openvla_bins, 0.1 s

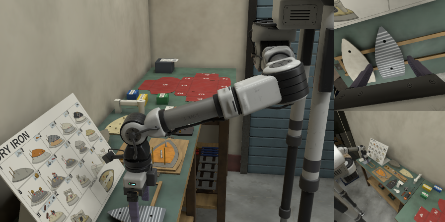R -68 251 927, 3 93 35, 18 -35 92, 96. Base. Camera 1399, -3 -93 -36

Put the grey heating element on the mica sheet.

128 131 129 128 128 128 221 128 128 128
